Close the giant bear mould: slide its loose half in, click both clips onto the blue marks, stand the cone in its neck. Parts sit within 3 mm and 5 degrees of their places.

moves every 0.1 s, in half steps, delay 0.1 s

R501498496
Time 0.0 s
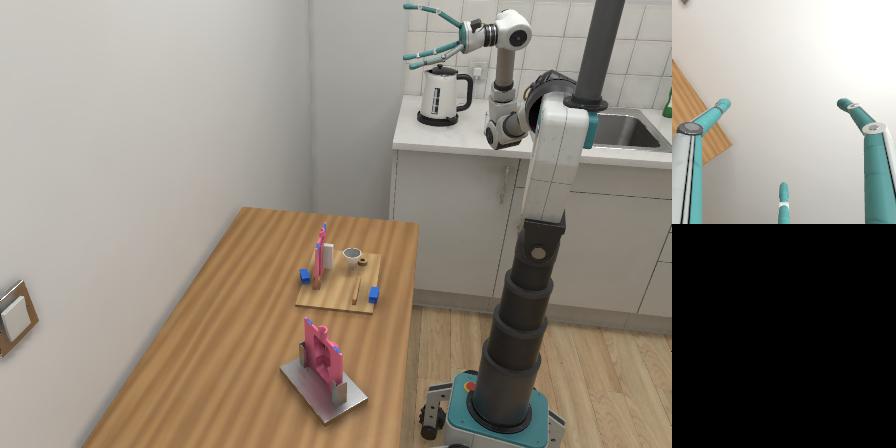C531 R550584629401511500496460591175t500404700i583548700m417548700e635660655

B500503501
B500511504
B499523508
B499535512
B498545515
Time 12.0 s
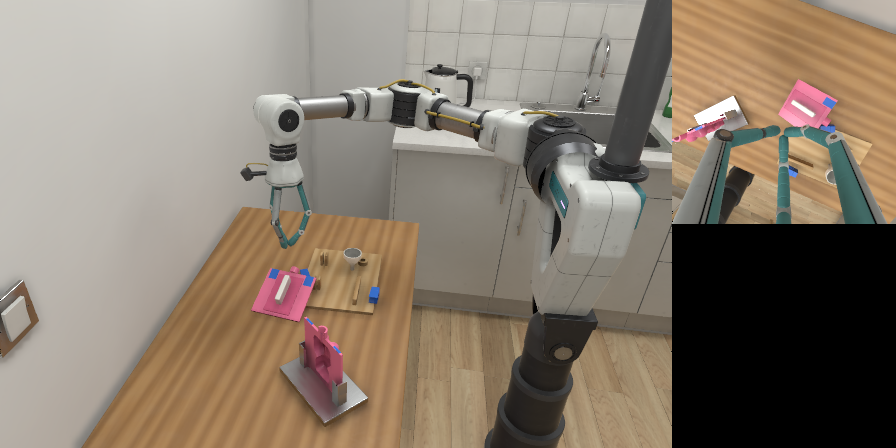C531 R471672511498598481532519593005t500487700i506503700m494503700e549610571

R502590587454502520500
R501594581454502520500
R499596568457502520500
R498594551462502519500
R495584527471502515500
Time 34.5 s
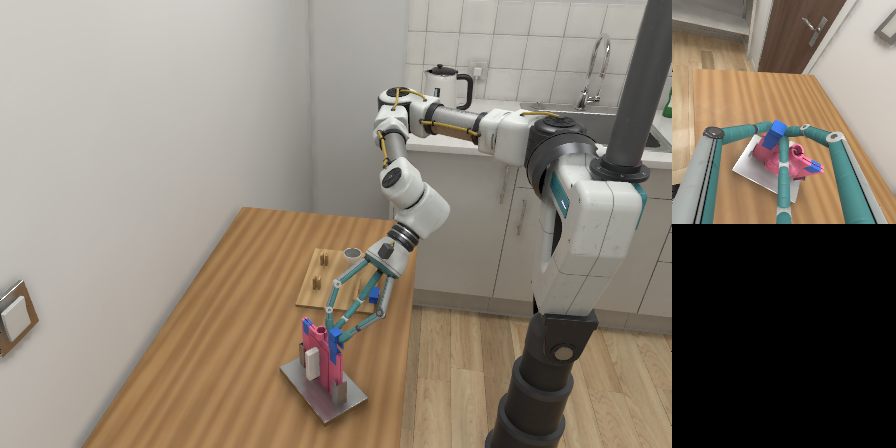C531 R500674440440563451439503579014t500473701i506503699m495503699e539609562

R501500498
hold
hold
R501506498502498497500
R501510498504498493500
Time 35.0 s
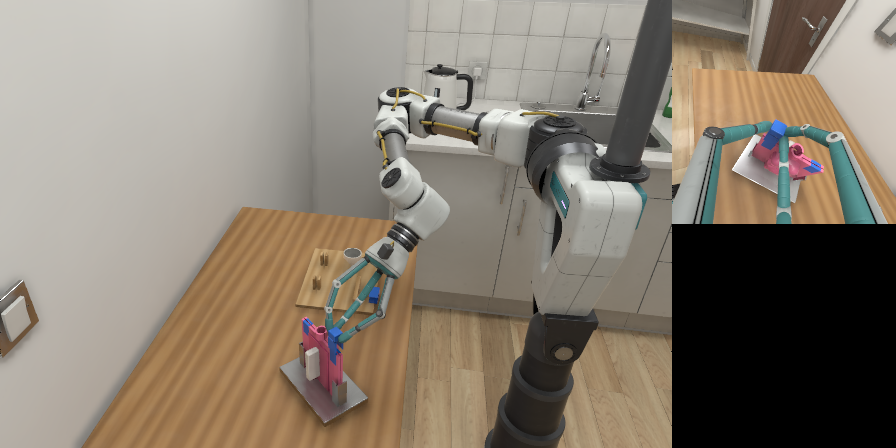C531 R500675440440564451439503579014t500473701i506503699m495503699e539609562

R501518498
R501522498
R501528498
R500528500
R500526500
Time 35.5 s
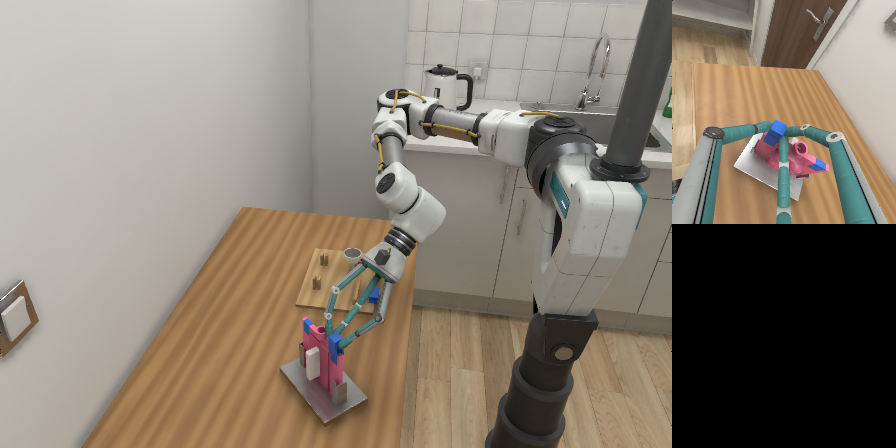C531 R500679440442566452438503579014t500473701i506503699m495503699e539611561

R499522502
hold
R500508500
hold
R501500498
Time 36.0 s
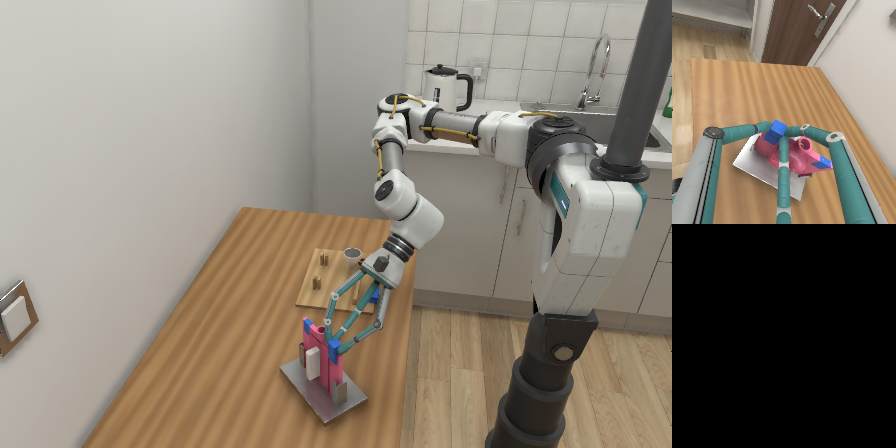C531 R500682441442566452438503579013t500473701i506502699m495503699e539613562

hold
hold
Rt500489500i504502500m496502500
Ri505503500m494503500
Rt500489499i506505500m493505500
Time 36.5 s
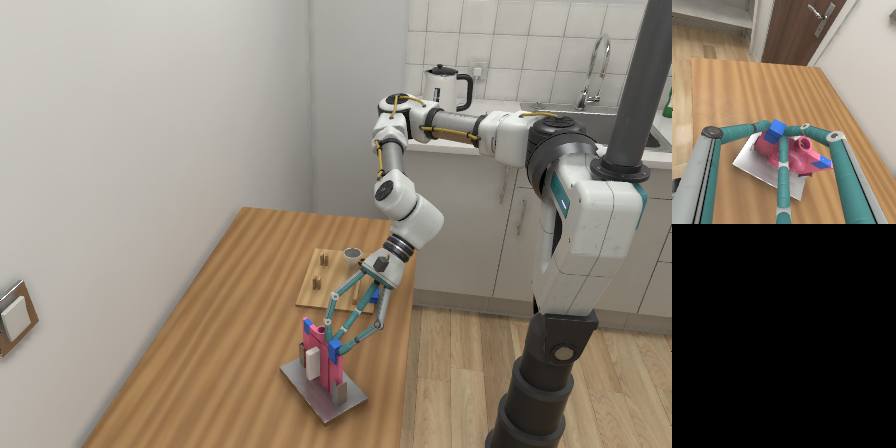C531 R499682441442566452438503579021t500465701i509503699m494503698e539613562

Rt500490499i502502500m492505501
Rt500496500i498499500m493505503
Rt500500501m496502503
Ri497498500m501499502
Rm503497502
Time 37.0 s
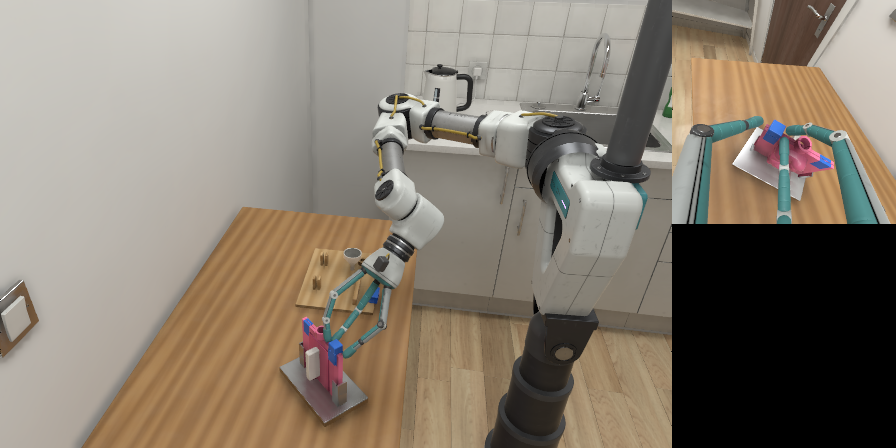C531 R499682441442566452438503579027t500458701i509504699m493505698e539613562

Rm503495502
hold
Rm498498501
Rm494501500
Rm493502498
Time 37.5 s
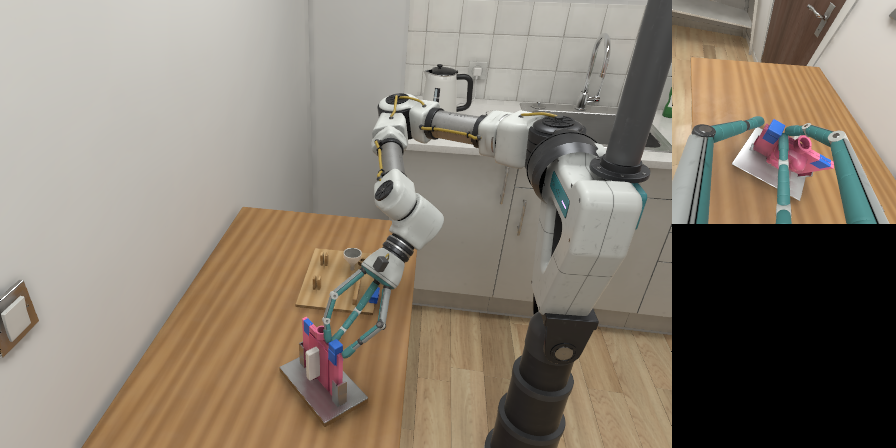C531 R499682441442566452438503579023t500459701i508503699m496501700e539613562

Rm493502498
Rm492503499
R503492499m494504501
R507474507m496505503
R513456517m504502502
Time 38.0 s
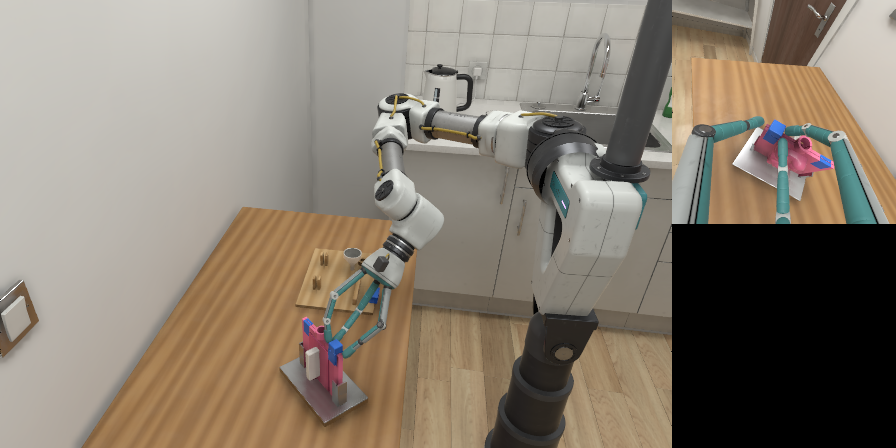C531 R500680441442566452438503579030t500459701i508503699m487507699e540612562

R520448529501498498500t500501499m505499502e536454540
R523452546504496498500t500502499i500501500e552448552
R527466574507490497500t500502499m501498500e587442576
R531482600510484495500t500502499
R533496623514478492500
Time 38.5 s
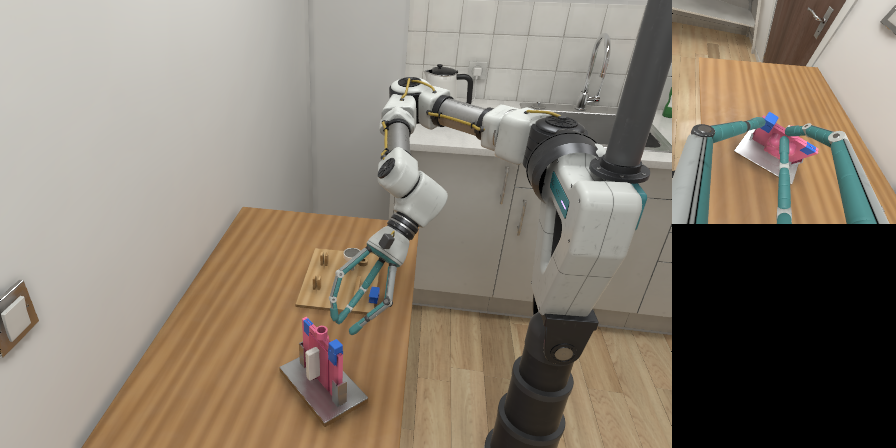C531 R504674455446569452434501575024t500462699i508504699m493504700e551603573

R536508634518474490500
R532518636518470490500
R530526635515470491500
R530532632515468491500
R530538632515466491500
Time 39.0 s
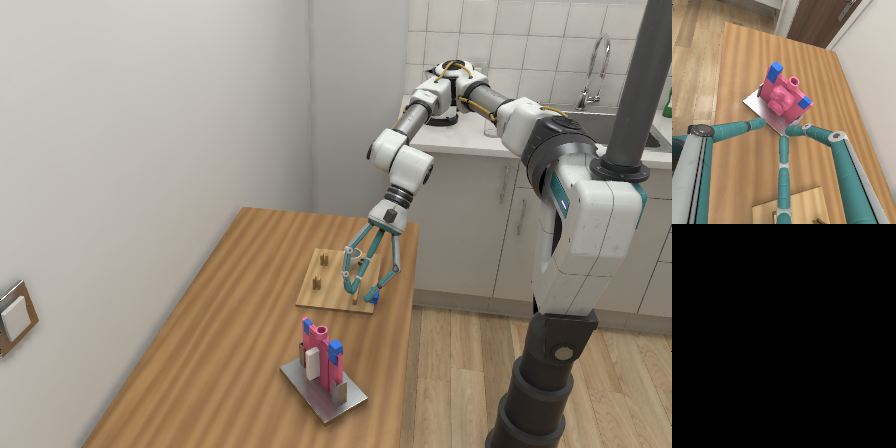C531 R511679480459577451422498563024t500462699i508504699m493504700e582600589

R528544631515464491500
R528550631513464491500
R528554631511464490500
R529558630511464490500
R528564627511462490500
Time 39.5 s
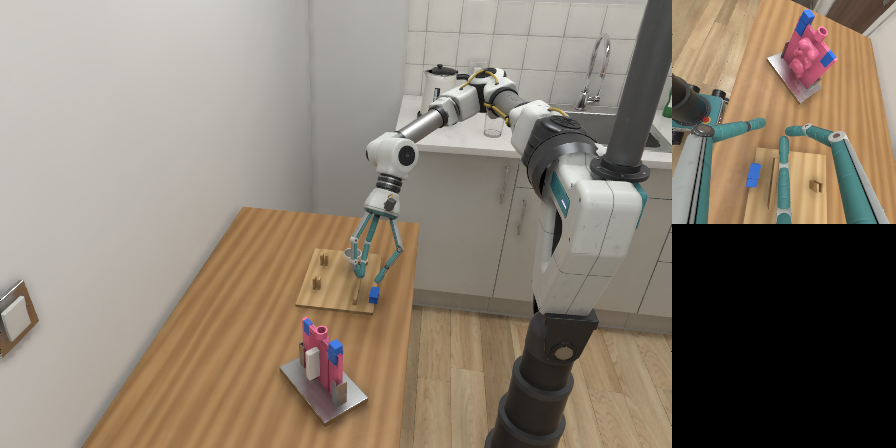C531 R517689506476584451410499543024t500462699i508504699m493504700e603606594

R527570621508464491500
R524576608507468493500
R520576588506476494500
R514570556504484498500
R508556529504490498500
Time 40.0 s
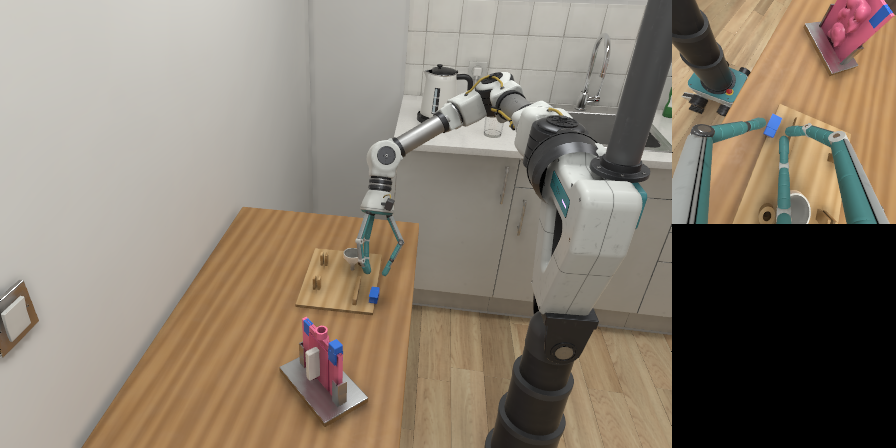C531 R522704527490586451403503524024t500462699i508504699m493504700e607609594

R504536509
hold
hold
hold
hold
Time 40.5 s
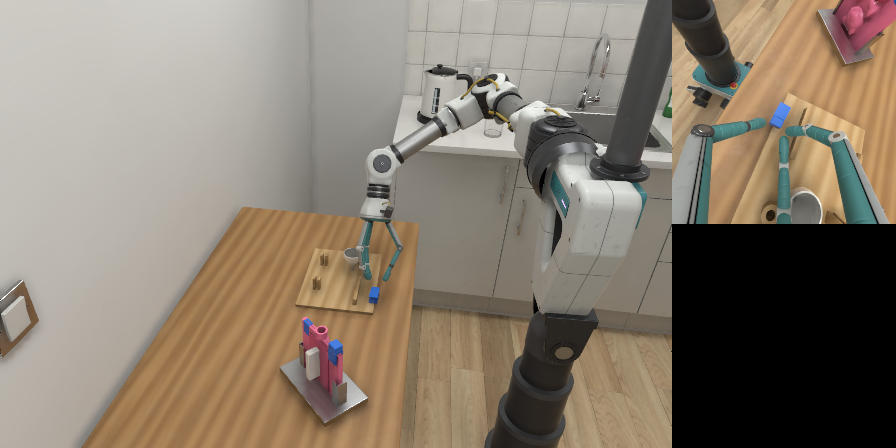C531 R523709528492587451403503522024t500462699i508504699m493504700e605610594

hold
hold
R502496497
hold
R502496497
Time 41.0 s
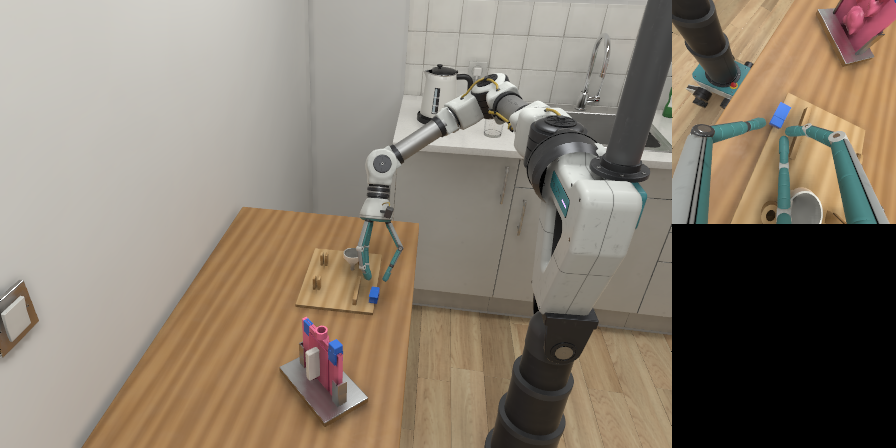C531 R523709528492587451403503522024t500462699i508504699m493504700e605610594

R502496497
hold
hold
R500512488
R500528478499502502500
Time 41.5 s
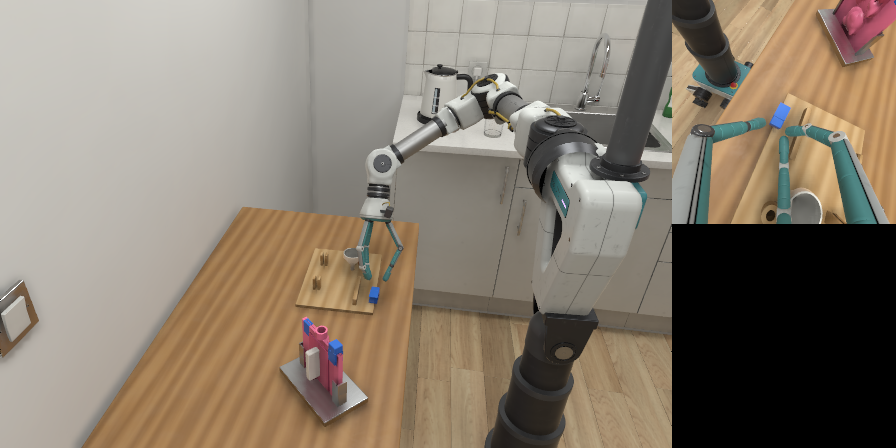C531 R523709527491587451403503522024t500462699i508504699m493504700e604610594

R498540473
R498540473
R500528481
hold
hold
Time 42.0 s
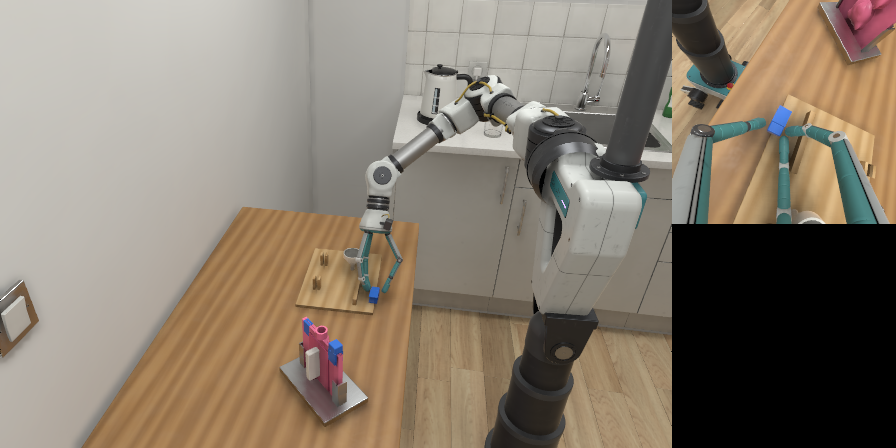C531 R522716524491587451403503523024t500462699i508504699m493504700e600611593

hold
hold
Rt500511500i498499500m502499500
hold
Rt500511500
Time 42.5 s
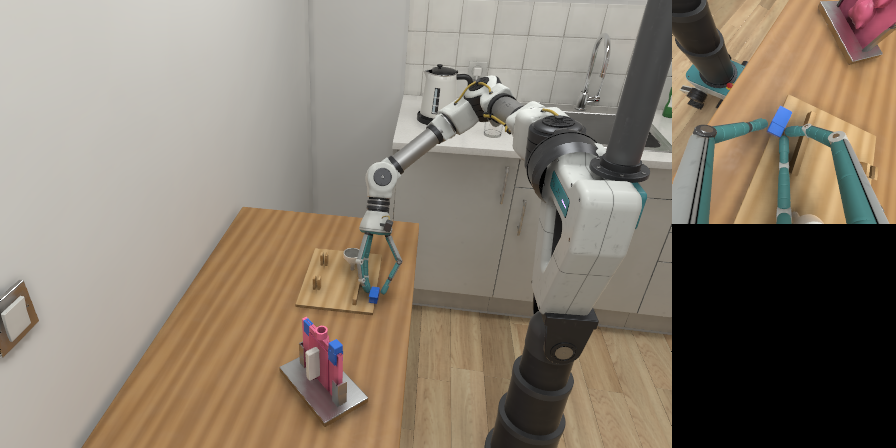C531 R522716524491587451403502523016t500471699i507504699m494504700e600611593

Rt500507500
Rt500510500i498498500m501498499
Rt500511499i497497500m501496499
Rt500512498i496495500m501494499
Rt500512497i496493499m502491498
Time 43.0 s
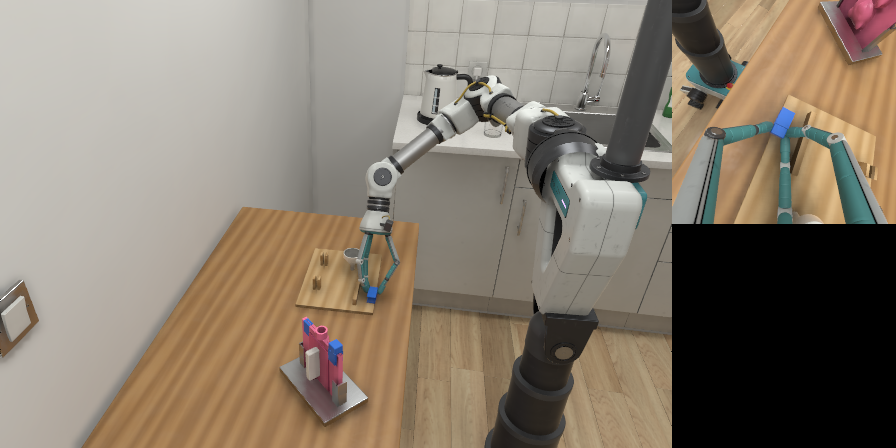C531 R522716524491587451403502523015t500475701i506505701m494506700e600611593

Rt500512496i495491497m503489497
hold
hold
R502498497
hold
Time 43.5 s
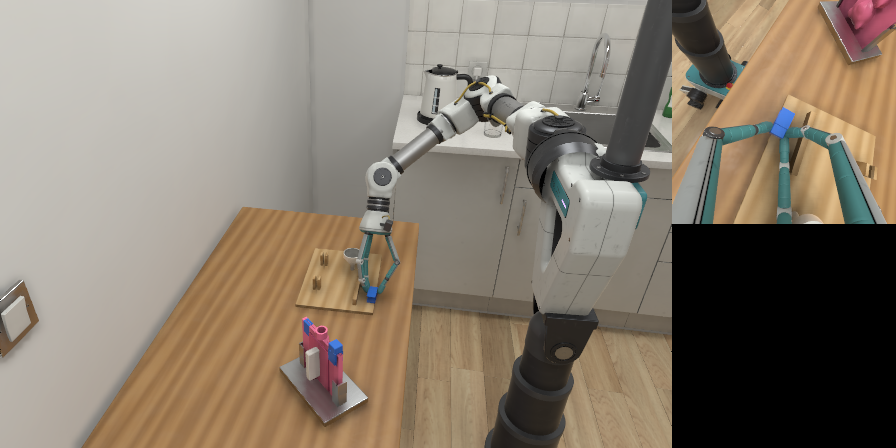C531 R522716524490587451403502523014t500475700i505505700m493504700e600611593

hold
R500476496501502498500
R498454492499506497500
R493436481497520493500
R490430470494536487500
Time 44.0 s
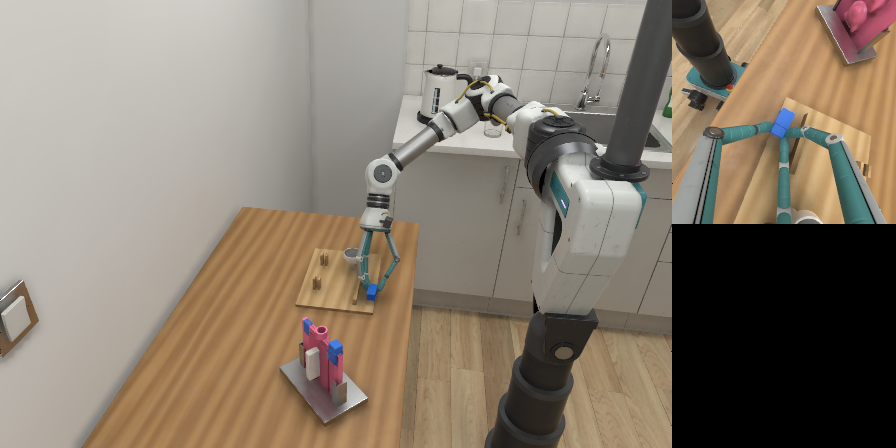C531 R521711523490587451404504527014t500474700i505505700m493504700e602610593

R487434461490556482500
R486440455486570477500
R485446453484580473500
R484450450480584471500
R483452449476586471500
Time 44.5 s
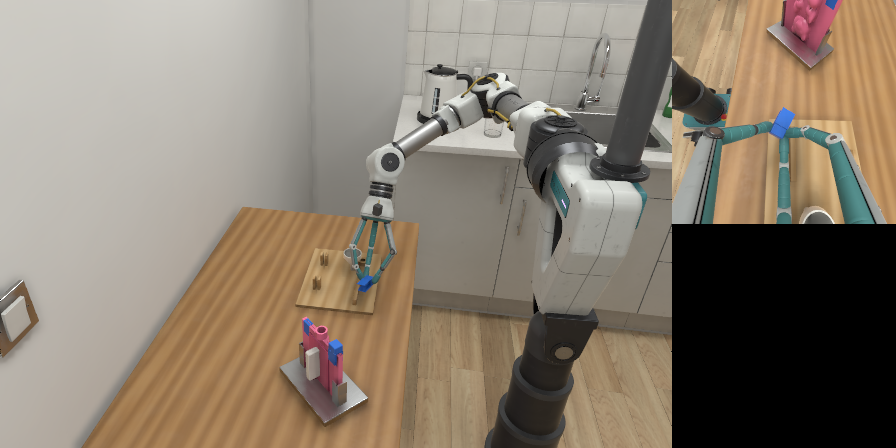C531 R517699514479584450431523568014t500474700i505505700m493504700e604609594

R483456449473586471500
R483458449471586472500
R481458448469584471500
R482460446465584469500
R480462445463582469500
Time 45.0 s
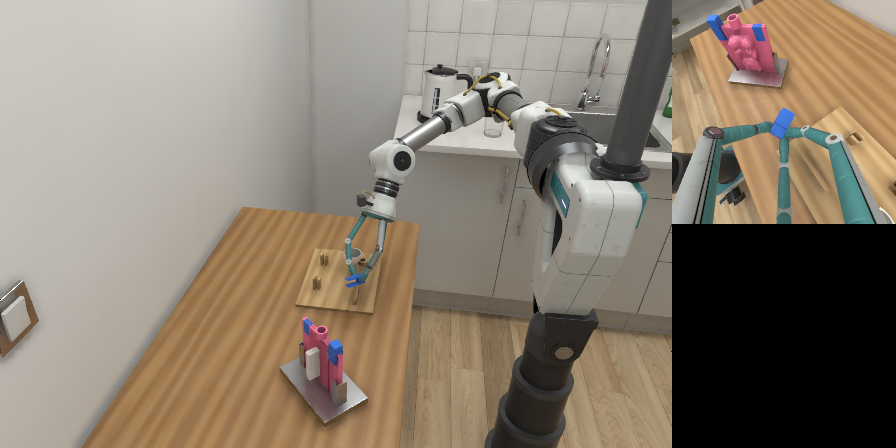C531 R513691505468580449478546586014t500474700i505505700m493504700e604608594

R480462445460582470500e486488500
R480464442460580470500e479486499
R480464442457578470500
R481468441455578469500
R481468441453576470500
